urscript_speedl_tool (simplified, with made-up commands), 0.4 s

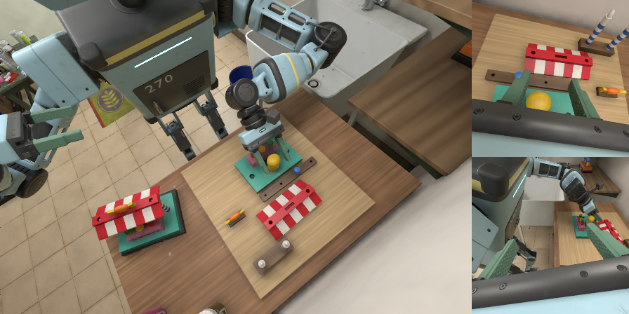R -399 331 272, 75 38 53, 64 -22 -74, 110. L 39 561 255, 39 66 -64, -85 -1 -53, 61. Base. Camera 682, -12 89 45, 99 13 0

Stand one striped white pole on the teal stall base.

right: speedl(in_tool([0.000, 0.000, 0.000, 0.00, 0.00, 0.00]), a=5)
right: rq_move(0)
left: speedl(in_tool([0.128, 0.097, 0.120, -0.46, 0.05, 0.42]), a=5)
left: rq_move(161)
set_base([0.000, 0.000, 0.000])
